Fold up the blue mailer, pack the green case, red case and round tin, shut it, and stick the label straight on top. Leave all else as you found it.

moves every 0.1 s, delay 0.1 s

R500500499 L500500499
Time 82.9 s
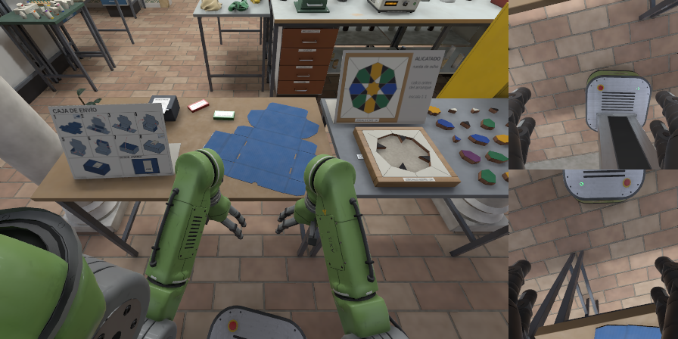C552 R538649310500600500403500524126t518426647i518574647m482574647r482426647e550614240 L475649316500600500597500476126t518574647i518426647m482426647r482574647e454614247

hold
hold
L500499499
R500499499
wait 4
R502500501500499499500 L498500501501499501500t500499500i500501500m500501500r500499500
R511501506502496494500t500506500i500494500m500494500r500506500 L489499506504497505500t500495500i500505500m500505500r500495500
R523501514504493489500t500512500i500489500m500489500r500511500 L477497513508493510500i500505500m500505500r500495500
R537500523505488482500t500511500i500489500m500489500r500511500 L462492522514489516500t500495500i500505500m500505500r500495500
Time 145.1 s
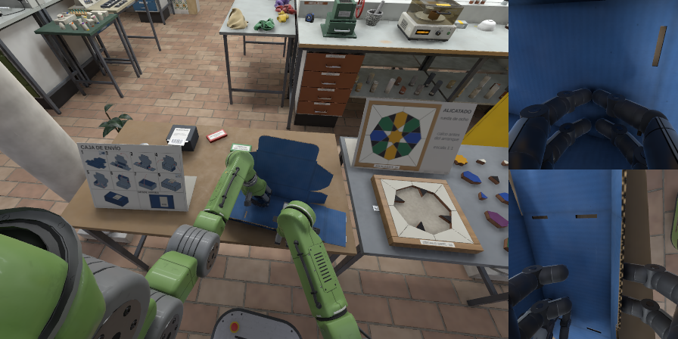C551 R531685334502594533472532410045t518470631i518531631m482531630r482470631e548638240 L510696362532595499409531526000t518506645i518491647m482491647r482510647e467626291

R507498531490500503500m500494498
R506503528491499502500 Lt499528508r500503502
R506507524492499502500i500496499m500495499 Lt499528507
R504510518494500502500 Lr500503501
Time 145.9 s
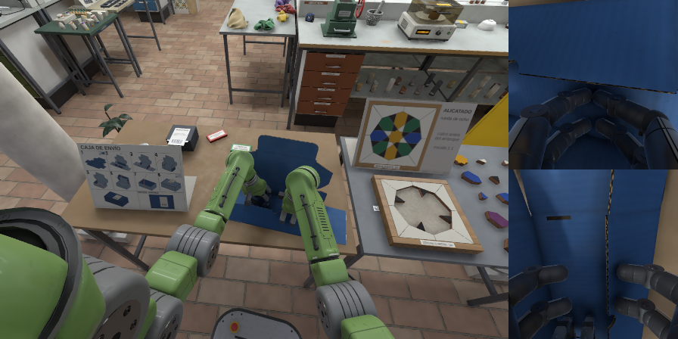C551 R534689348498599516472514405044t518470631i518530629m482528629r482470631e547633263 L510696362532595499409531526000t518507645i518491647m482491647r482511647e467626291

R501514505498500501500i500497502 Lt500528508r500502501
R502513505m500499502 Lr500501501
R501512504m500500502 Lt501527508
Ri500497504
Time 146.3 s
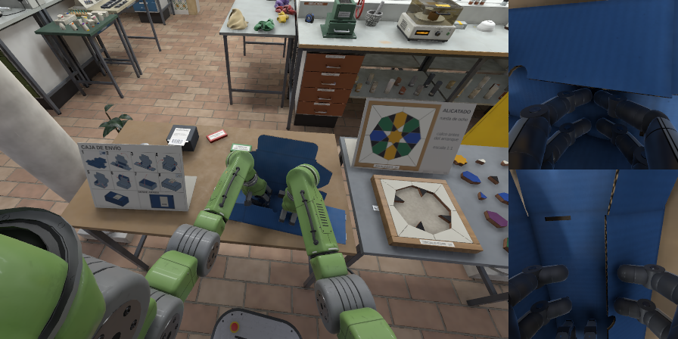C551 R535691349497599514472512405044t518470631i518530628m482528629r482470631e547632266 L511696363532595499409531526001t517508645i518491647m482491647r482511647e467626292

Rm500500503 Lt502527507
Rm500501503 Lr500500501
R501511502i500497505m500501503 Lr500499500
R501513502
R501515502i500497505m500502503 Lt502526507
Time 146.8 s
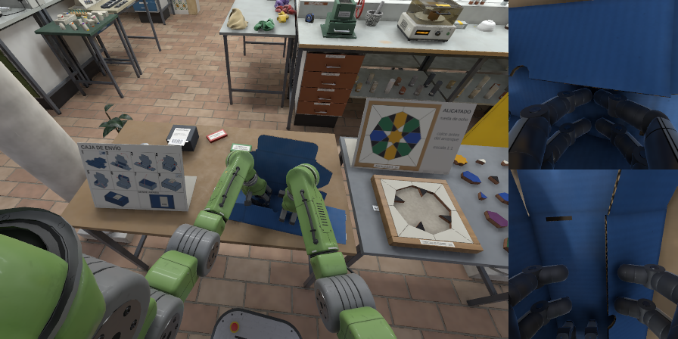C551 R535691350497599514472512405045t518470631i518531629m482529629r482470631e547632266 L511696363532595499409531526001t518508645i518491647m482491647r482510648e467626292

R501517502 Lr500500499
R501518501
Ri500497506m500502504 Lr500500499
Rm500503504
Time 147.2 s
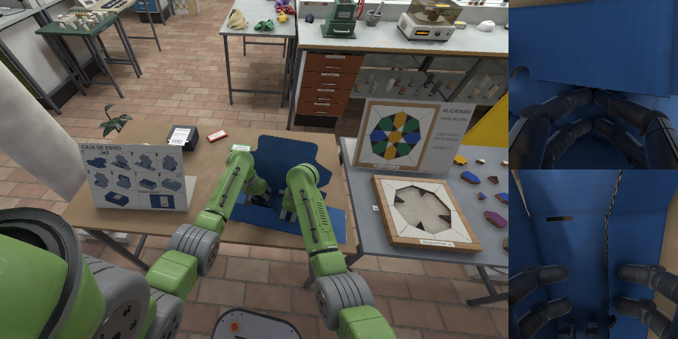C551 R535691350497599513472512405045t518470631i518531629m482529629r482470631e547632267 L511696363532595499409531526001t518508645i518491647m482491647r482510646e467626292

hold
Rm500503505 Lt502525507
Ri500497507m500504505
Lt503525507
Ri500497507
Rm500505505 Lt503524507
Lt502524507
Ri500497507
R500519501
Ri500496507m500505505
R500517501
R500513500 Lt501523507
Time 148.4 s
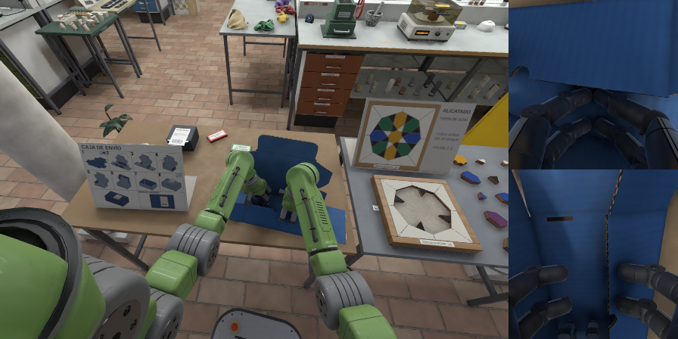C551 R535691350497599513472512405045t518470631i518531630m482530631r482470631e547631267 L511696363532595500409531526001t519508645i518491647m482491647r482510646e467626292

R500509500502499500500
R499504500503497500500m500505503
R499498499504497500500m500502500
R498492495505499500500m500497497
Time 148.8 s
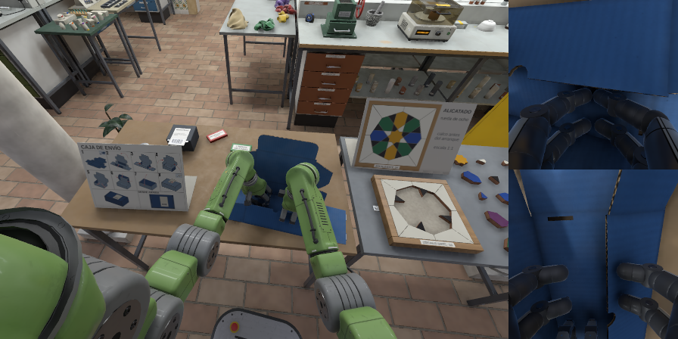C551 R535689349497599514474513404045t518470631i518530634m482534635r482470631e547632264 L511696362532595499409531526000t519507645i518491647m482491647r482510646e467626291

R496490489506500499500i500497501m500496496
R495490483507500499500i500497499 Lt500524508
R494493478508500498500i500498497 Lt499524508
R494497476508500498500i500499497
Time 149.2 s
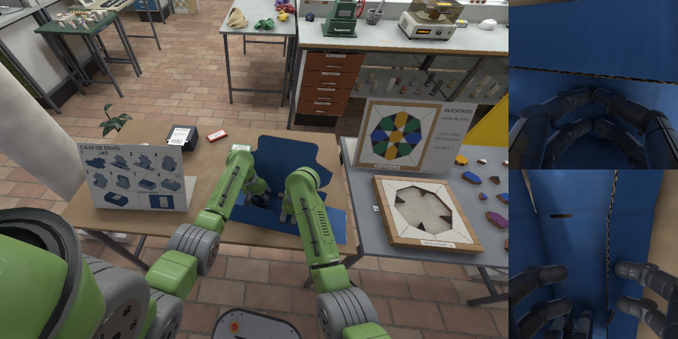C552 R533684343499597523474522406042t518470631i518528635m482530631r482470631e547635252 L510696362532595498409531526000t520506645i518491647m482491647r482510646e467626291

R494499477507500498500i500500497 Lt499525508
R495500478507500499500i500501497 Lt499525508
R495501480506501499500
R496501482504501499500i500502499
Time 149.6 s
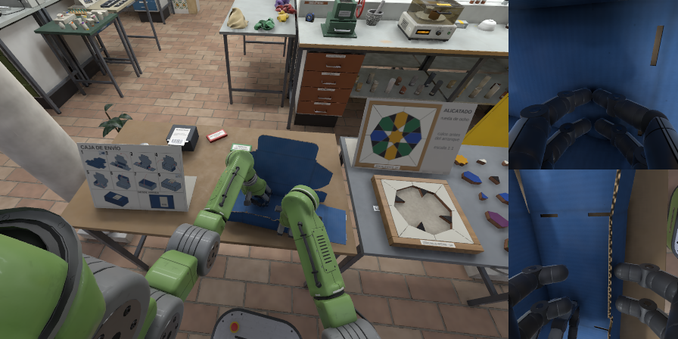C552 R531683334501594533474532409042t518470631i518528631m482530631r482470631e549637239 L510696362532595498409531526000t519506645i518491647m482491647r482510646e467626291

R497501487502500499500 Lt499526508
hold
hold
R499501501
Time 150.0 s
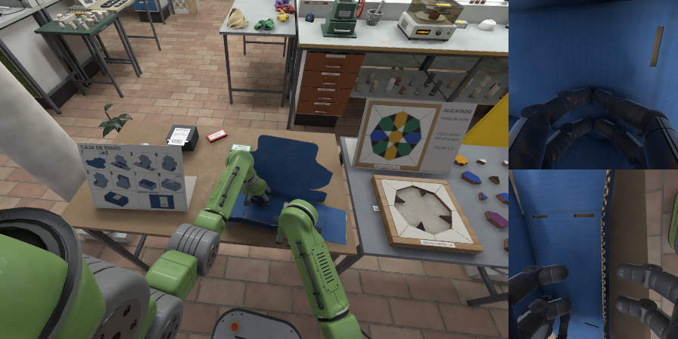C552 R530683330503593536474536410044t518470631i518529631m482530631r482470631e550638235 L510696362532595498409531526000t518506645i518491647m482491647r482510646e467626291

hold
R502494498497501502500
R506482494492504505500e499497509 Le499504495
R517473492488508510500 Lt499527508
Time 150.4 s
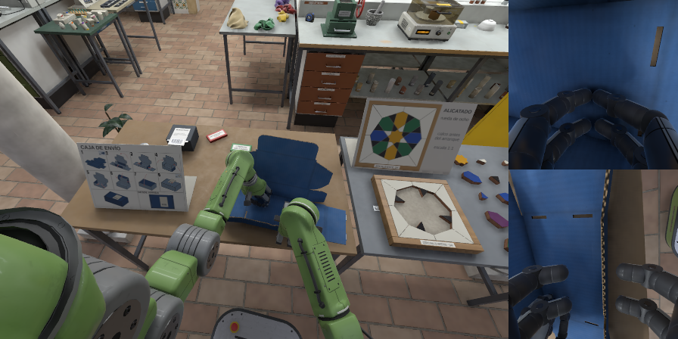C552 R531680329500595531471530409044t518470631i518530631m482530631r482470631e550637236 L510696362532595498409531526000t518506645i518491647m482491647r482510646e467626291

R532471493488513515500
R544479500489515517500
R550490510491512517500 Lt500527508
R552501522494508515500
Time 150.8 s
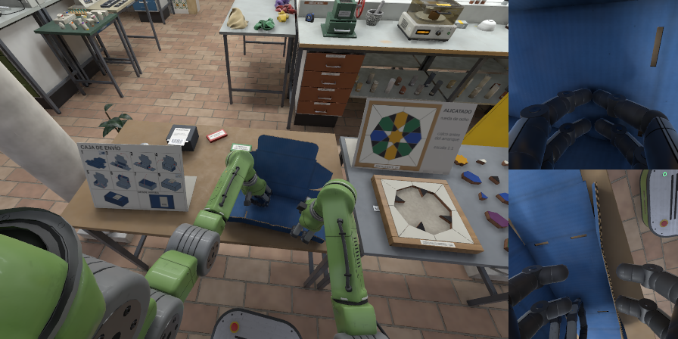C552 R544671327485597520452510413044t518470631i518530631m482530631r482470631e551633240 L510696362532595498409531526000t518506645i518491647m482491647r482510646e467626291

R552510531496504512500 Lt500527508
R550514535497502511500
R549515536498502511500
R549515536498502511500
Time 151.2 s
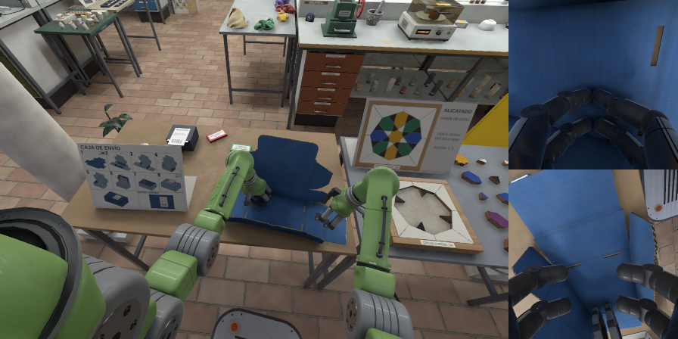C552 R568676341464592515447493415044t518470631i518530631m482530631r482470631e563629260 L510696362532595498409531526000t519506645i518491647m482491647r482510646e467626291

R549515536499501510500
R540517536499501509500 Lt499528508
R525520535499501507500
R501522531500501503500
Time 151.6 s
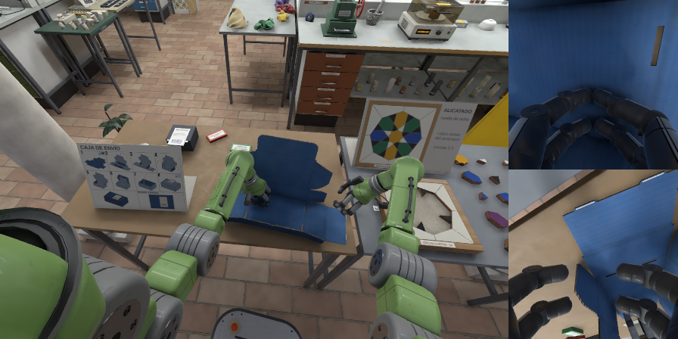C552 R584683355450586512448482416044t518470631i518530631m482530631r482470631e578619280 L510696362531595498408531526000t519507645i518491647m482491647r482510646e467626291

R474523526501501500500
R458522519
R456517511
R466511505
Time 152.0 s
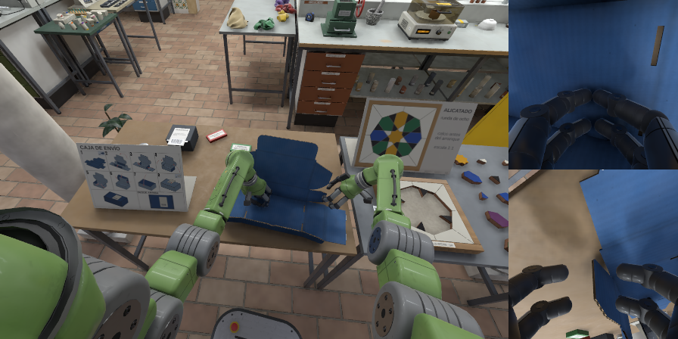C552 R573690363450585513448482416044t518470631i518530631m482530631r482470631e576617286 L510696362531595498409531526000t519507645i518491647m482491647r482510646e467626290

R482505502
hold
hold
hold
